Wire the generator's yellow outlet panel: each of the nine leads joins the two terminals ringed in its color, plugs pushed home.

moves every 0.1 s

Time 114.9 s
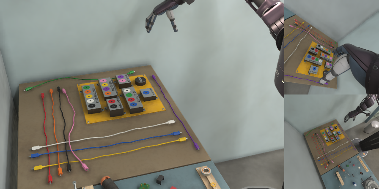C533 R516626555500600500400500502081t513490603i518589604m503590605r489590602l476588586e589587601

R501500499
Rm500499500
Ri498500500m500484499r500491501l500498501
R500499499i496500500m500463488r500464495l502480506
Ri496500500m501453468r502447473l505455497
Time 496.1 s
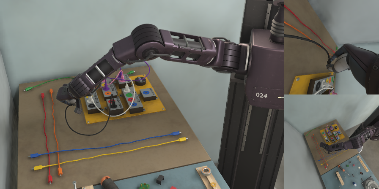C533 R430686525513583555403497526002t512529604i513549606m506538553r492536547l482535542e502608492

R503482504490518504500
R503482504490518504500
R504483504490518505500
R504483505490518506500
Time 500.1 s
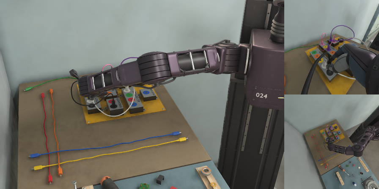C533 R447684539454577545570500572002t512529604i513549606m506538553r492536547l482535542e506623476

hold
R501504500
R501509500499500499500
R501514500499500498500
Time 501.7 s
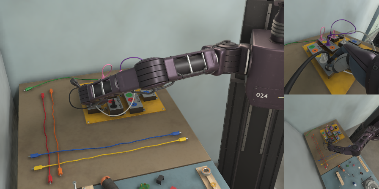C533 R448694539456579544570499572001t514529604i513548605m506538553r492536547l482535542e504628477

hold
hold
R500503500
R500502500
R500501499
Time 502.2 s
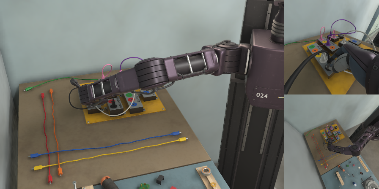C533 R448694539456579544570499572001t514529604i514548605m506538553r492536547l482535542e504628477

R499499498
R498498498
R498497498
hold
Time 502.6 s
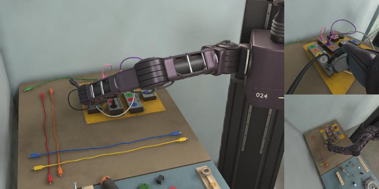C533 R447693539457579544570499572001t513529604i514548605m506538553r492536547l482535542e504628477

hold
Rt502518493i503482492
Rt502512496i502488495
hold
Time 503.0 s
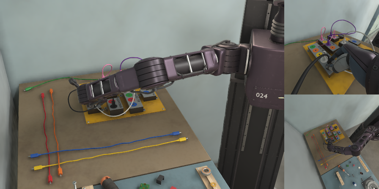C533 R447693539456579544570499572001t512529604i514548605m506538553r492536547l482535542e504628477

R502500501
R503500502
R504501502
R503503502
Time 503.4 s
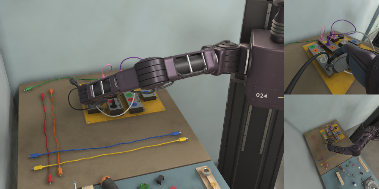C533 R447693539456579544570499572002t513528604i514548605m506538553r492536547l482535542e504628477

R502505501
R501505501t499515495i502485495
R501503501t500518494i503483493
R501500502t500520492i503480491e497498504
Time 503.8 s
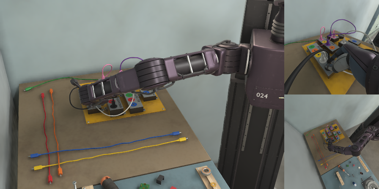C533 R448694539456578544570499572002t515529604i514548606m506538553r492536547l482535542e504628477

R502499502t500522491i504478490
R502497502t501524489i505476488
Rt501525489i505475487
Rt500522491i504478490
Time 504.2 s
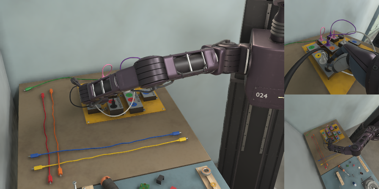C533 R448693540456579544570499572001t515529604i513547605m506538552r492536547l482535542e504627477

Rt499515495i502485494
Rt499512496i502488495
hold
hold
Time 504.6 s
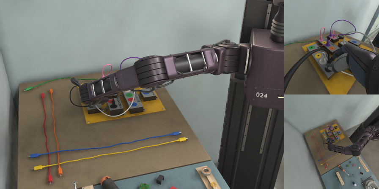C533 R448693540456579544570499572002t515528605i513548605m506538552r492536547l482535542e504627477

R501495500i502488496
R501491500
R500486499
R500484499
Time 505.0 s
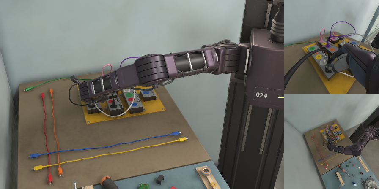C533 R448690540456579544570499572002t514529605i513548606m506538552r492536547l482535542e504625477

R500485498
R500488499
R500493500
hold
